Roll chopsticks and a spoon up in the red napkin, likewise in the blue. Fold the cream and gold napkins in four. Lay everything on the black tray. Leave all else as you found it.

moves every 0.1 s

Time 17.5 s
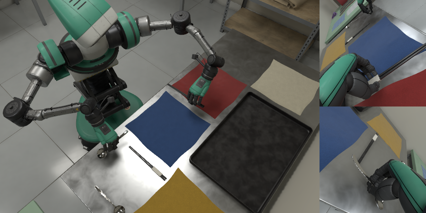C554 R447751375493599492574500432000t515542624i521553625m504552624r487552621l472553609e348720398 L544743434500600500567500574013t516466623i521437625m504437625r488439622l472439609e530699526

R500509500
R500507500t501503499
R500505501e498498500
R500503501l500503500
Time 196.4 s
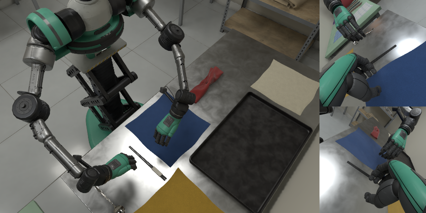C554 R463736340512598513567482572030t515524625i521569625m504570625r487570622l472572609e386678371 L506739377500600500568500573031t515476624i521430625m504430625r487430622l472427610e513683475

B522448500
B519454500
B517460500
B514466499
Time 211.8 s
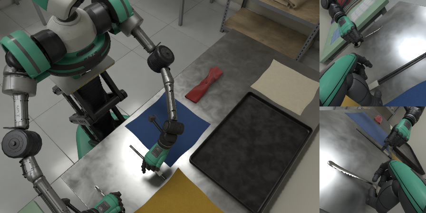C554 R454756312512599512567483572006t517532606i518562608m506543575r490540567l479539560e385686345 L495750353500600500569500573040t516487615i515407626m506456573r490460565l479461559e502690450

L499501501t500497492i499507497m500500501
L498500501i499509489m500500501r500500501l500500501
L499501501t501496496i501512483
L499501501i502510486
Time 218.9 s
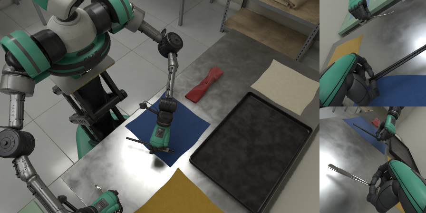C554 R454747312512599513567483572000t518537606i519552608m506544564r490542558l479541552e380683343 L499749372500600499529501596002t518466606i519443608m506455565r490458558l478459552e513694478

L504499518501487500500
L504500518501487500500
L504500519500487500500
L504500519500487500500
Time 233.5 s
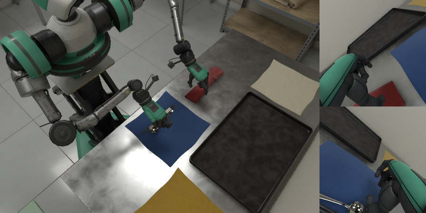C554 R503736394513599489573483433030t516516607i516578608m507544574r490540566l478539560e411700363 L550736445513599489428517567058t516500622i517403624m505452599r490462584l480463568e506656542

Lt500511501i504491500m499444526r497436538l492442538
Lt500506499m500467509r500453515l491441516
Lt500502499m500482500r501476500l497465498
Lr501488498l501487495
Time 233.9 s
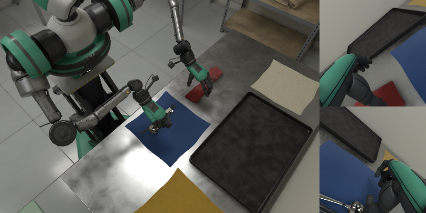C554 R503736394513599489573483433030t516516607i516578608m507544574r490540566l478539560e411700363 L550736445513599489428517567096t516512623i521394624m504398626r488401623l471402606e506656542

Lr500492498l501493496
hold
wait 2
Rt500500501i500501502m500500501
Rt501496508i500507510m499501512r500499505l501499501
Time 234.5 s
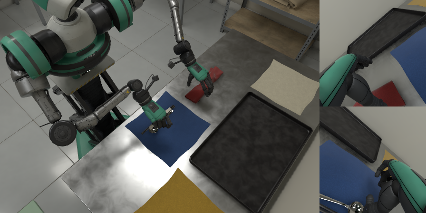C554 R503736394513599489573483433030t516516607i516578608m507544574r490540566l478539560e411700363 L550736445513599489428517567096t515512623i521394624m504394625r488393621l472398604e506656542

Rt503487515i502517516m498512533r499501525l502497513
Rt499478514i504521513m498541546r496527550l499509538
Rt499478508i505515506m499554537r496561548l493541546
Rm500543515r499559526l492565526
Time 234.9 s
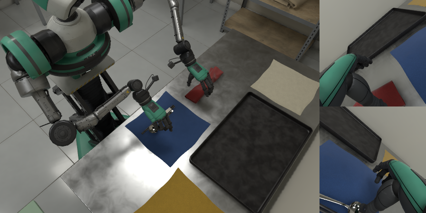C554 R503736394513599489573483433081t516495624i519602625m504580624r487567618l477550600e411700363 L550736445513599489428517567096t515512623i521394624m504394625r488393621l472398603e506656542

Rt499494499i502504499m500526501r501533505l492552504
Rt499497499m500512499r501515498l500523495
Rl501508496
hold
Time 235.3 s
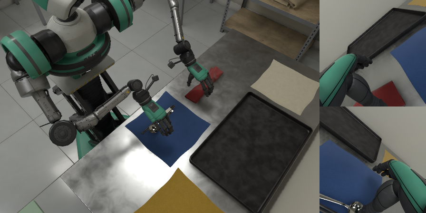C554 R503736394513599489573483433096t515488623i521603625m504606625r488605622l472601604e411700363 L550736445513599489428517567096t515512623i521394624m504394625r488393621l472398603e506656542

Rl500503498
Rr500501500
B499501500
B495503500
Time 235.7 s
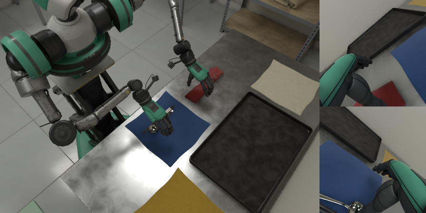C554 R503736394513599489573483433096t515488623i521603625m504606625r487607622l473601604e411700363 L550736446513599489428517567096t515512623i521394624m504394625r488393621l472397603e506656542

B488508500
B481513500
B474517500
B468521501
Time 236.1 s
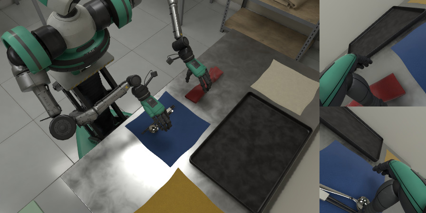C554 R501736403513599489573483433096t515488623i521603625m504606625r487607622l473601604e408700372 L548736454513599489428517567096t515512623i521394624m504394625r488393621l472397603e504656550

B463524501
B460526500
B459527500
B459528500
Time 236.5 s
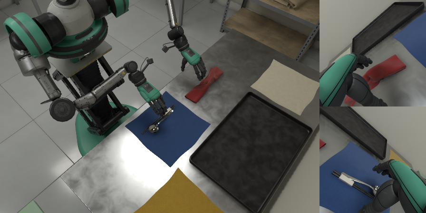C554 R496736423513599489573483433096t515488623i521603625m504606625r487607622l473601604e404700392 L543736474513599489427517567096t515512623i521394624m504394625r488393621l472397603e499656570

B459527500
B462525500
B466523501
B471520501
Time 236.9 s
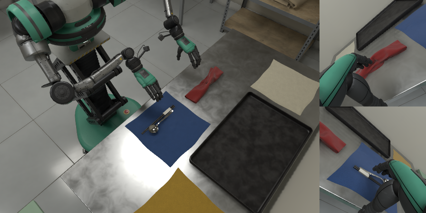C554 R491736443513599489573483434096t515488623i521604625m504606625r487607622l473602604e399700411 L538736494513598488427517567096t515512623i521394624m504394625r488393621l472397603e495656590

B477515500
B484510500
R500501497500500500500 B491506500
hold
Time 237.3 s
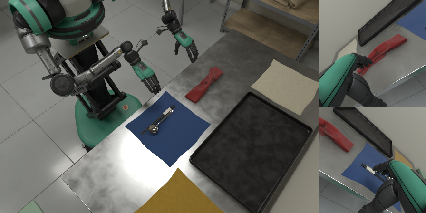C554 R489736452513598488573483434096t515488623i521604625m504606625r487607622l473602604e397700420 L536736503513598488427517566096t515512623i521394624m504394625r488393621l472397603e492656599

hold
hold
hold
hold
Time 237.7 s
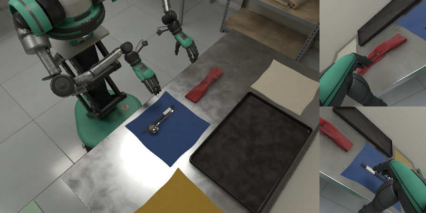C554 R489736451513599489573483434096t515488623i521604625m504606625r487607622l473602604e397700420 L536736502513599489427517567096t515512623i521394624m504394625r488393621l472397603e493656599

hold
hold
hold
hold
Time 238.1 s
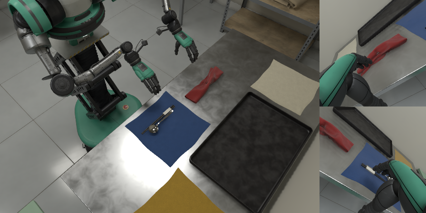C554 R489736451513598488573483434096t515488623i521604625m504606625r487607622l473602603e397700420 L536736503513599489427517567096t515512623i521394624m504394625r488393621l472397603e493656599

hold
hold
hold
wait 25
R496502495499500499500t500501501i500501500m500499500r500499500l500501500 L495502493499500499500t500499501i500502501m500502500r500502500l500501500
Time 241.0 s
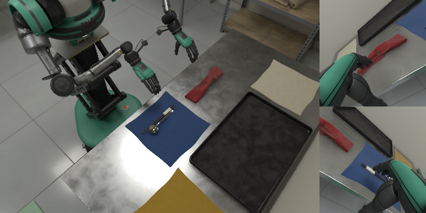C554 R489736451513598488573482434096t515487623i521604625m504606625r487607622l472603603e397700420 L536736502513598488427517566096t515512623i521394624m504394625r488394621l472397603e493656599

R492504489t500502501i500499500m500498500r500498500 L490504487
R490506487499500499500i500499500r500498500 L488505484499500499500
R490506487499500499500t500502501m500498500r500498500l500499500 L489505484499500498500t500498501i500501500m500502500r500501500
R491506488499500498500l500499501 L488505484498500498500
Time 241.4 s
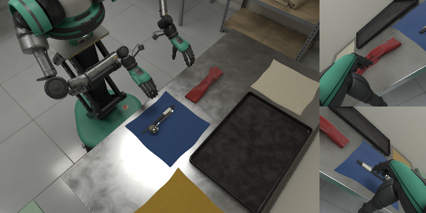C554 R485738445515598487572480434096t515490624i521603625m504604625r488604622l472603603e392700417 L531738495515598487428520566096t515510624i521399626m504396625r488396622l473401605e494662596

R491505488498500498500t500502501i500499501m500498500r500498500 L488505484i501500500m500502500r500502500l499498499
R490505488l500499501 L488505485499500499500t500497501i500498499
R491505488499500499500t500502501i500497501m500498500r500498500l499500500 L489505485498500498500t500493502i500499500m500502500r500502500
R491505488499500498500t500504501i500496501m500499500l500498501e487497492 L489506484498500498500t500499500i500497499m500501500
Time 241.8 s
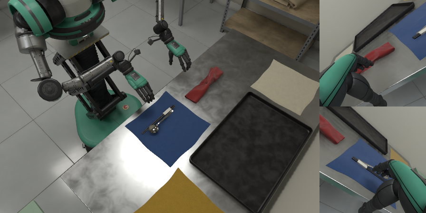C554 R481741440517597485572477434095t515492624i521601626m504602625r488602622l472602604e385700414 L526741488517597484428523566091t515505625i521401626m504398625r488398621l472401605e495670593

R491506488498500498500t500502500i500498500m500498500r500498500 L488506484t500497501i500497499m500501500r500502500l500499500
R491506487t500503501m500499500 L488506485499500499500t500501499i500498499m500502500
R490505487499500499500t500505501i500499500m500499500r500498500l499500500 L489505485498500498500i500501500m500501500r500502500l500501500
R490505488499500499500t500501500i500501500 L489505485t500497501i500503501m500501500l500501500
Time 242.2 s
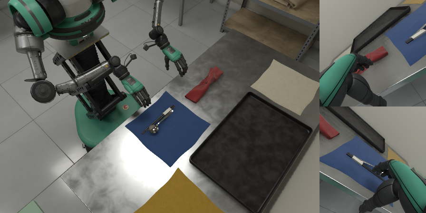C554 R477743434519597483571474435087t515497626i521599626m504601625r488600622l472598606e379699411 L522744481519597482429526565091t515505624i521399626m504400625r488400621l472401605e495679589

R491505488498500498500t499500500i500498500m500499500r500498500l499500500 L488505484499500499500t500499500i500502500m500502500r500502500l500499499
R491505488t500497499i500499500m500498500l500501500 L488505484498500498500t500498500i500501500m500501500l500500501
R491506488499501499500t500499500i500501500m500499500r500498500l500501500 L489506484t500495500i500501500m500501500r500502500l500501501
R491506487499501499500t500505500i500499500m500499500r500498500 L489506484499500499500t499499499i500502499m500503500
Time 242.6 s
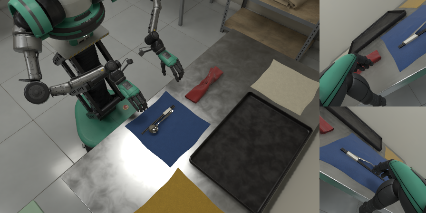C554 R473746429521596480570471435089t515495625i521599626m504599625r488598622l472598606e373699409 L517746474521596481430529565084t516501625i521402626m504401625r488402621l472402605e495687584

R490506487498500498500t500502499i500496499m500496500r500497500l500499501e487494495 L489505484499500498500t500499500i500501500m500502500r500502500l500502501
R491505488t500501499i500497500r500498500 L488505484498500498500t500501499m500502500l500499500
R491505488499500499500i500501500m500499500r500498500l500499501 L488505485i501500500r500503500l500502501
R490506488499500499500t500506501i500497501m500497500 L489506485498500499500t500495500i500504500m500501500
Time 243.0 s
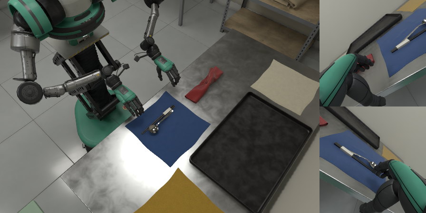C554 R469748424523595479570468436084t515498624i521597626m504596625r488595622l472596607e368697407 L512749467523595479430531564083t515501624i521403626m504404625r488405621l472403606e493695578

R491505488498500498500t500501500i500501500m499500500r500498500l501498501 L489505484498500498500t500498500i500501500m500502500r500502500e497514486
R491505487t500504500i500498500m500499500 L488505484t500498500m500501500l500502501e497514485
R491505487499500499500t500499499i500501499m500498500r500498500l500499500 L489505484499499498500t500495500i500502500m500502500r500502500l500502501e496514485
R491505488499500498500t500501500i500497500m500497500 L489506485498499498500t499500500i500501500m500502500
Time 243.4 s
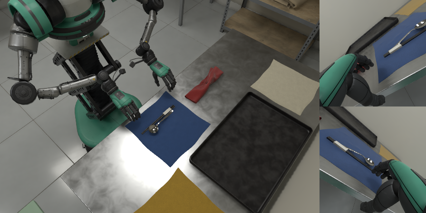C554 R466750418525594477569465437078t515501624i521595625m504594625r488593622l473593608e362695406 L507751460526594477431535563076t515496624i521405626m504405625r488407621l472406607e491701572

R491505488498500498500t500501500i500496500m500496500r500498500 L489505485t499500500i500504500m500504500r499502500l500502501
R490506488t500504500i500499500m500499500 L488506485499500499500t499500500i500499500m500501500
R491505489499500499500t500508500i500498500m500499500 L489505485499500498500t500494500i500501500r500501500
R495503493t499500500i500501500 L493503491t501500500m500502500
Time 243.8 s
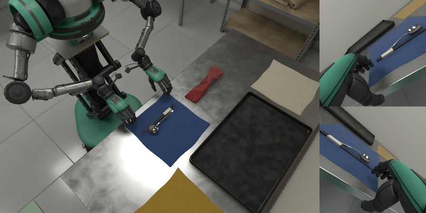C554 R462753413527593475569463437070t515506625i521592626m504592625r488592622l472593607e357694406 L502753454528593475432537563072t515494624i521406626m504407625r487408621l472407608e488707566

R498501497t500498500i500498500m500499500 L498501497t500499500m500502500
Ri500499500 Lt500503500i500503500
hold
R500500501t500499500 L500500501
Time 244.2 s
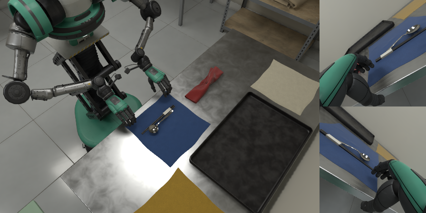C554 R462753413527593475568463437072t515504625i521591626m504591625r488592622l472593607e356694406 L502754453528593475432537563072t515497624i521409626m504409625r488408621l472407608e488708565

R500505500 L500505500
R500510500 L500510500
R500511501 L499511501
R500509501 L499509501
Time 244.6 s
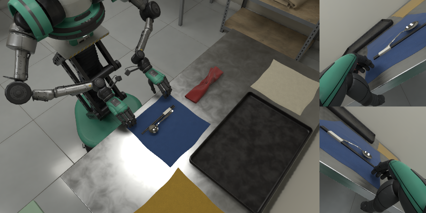C554 R462757413527593475568463437073t515503625i521591626m504591625r488592622l472593607e356695406 L502758454528593475432537563072t515497624i521409626m504409625r488408621l472407608e487708565

R499507501e502501500 L499508501
R499506501e502500500 L499506501
R499504500e501501501 L499504501
R499503501t500502500i500498500m500498500r500497500l500498501e500501501 L499503501499500500500t500498500i500501500m500502500r500502500l500502501
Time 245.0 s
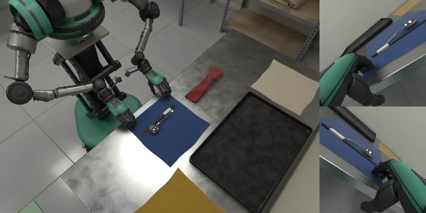C554 R462759413527593475568463437073t515503625i521591626m504591625r488592622l472593607e357696407 L501760454528593475432538563072t515497624i521410626m504409625r488408621l472408608e486709565

R498502501498500498500t500504500i500499500m500499500r500494500l500495502e499502501 L498502501498500499500t500496500m500501500
R498502502497500497500t500512500i500495500m500496500 L498501502498500498500t501489500i500504500m500504500r500505500l500504501
R498502502498500497500t500502500i500496500m500496500r500498500l500498501 L498501502497500497500t500498500m500504500r500503500l500502501
R498502502498500497500t500505500i500496500m500497500r500498500l500497500 L498501502497500497500t500494500m500503500r500505500l500503500
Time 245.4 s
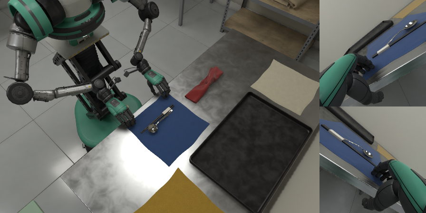C554 R461759414531591471567458439064t515510625i521588625m504589625r488586622l472589609e356697407 L501760455531590471433543561063t515490625i521413626m504412625r488413621l472411609e485710566

R498502501497500497500t500498500i500499500l500498500 L498501502497500497500t500501500i500501500m500502500r500502500
R498501501497500497500t500501500i500495500m500495500r500497500l500497500 L498501502497500497500t500499500i500504500m500505500r500504500l500503500
R498501502497501497500m500495500 L498501502497500497500r500502500
R498501502497500497500t500503500i500495500m500495500r500496500l500497500 L498500502497500497500t500497500i500504500m500505500r500504500l500503500
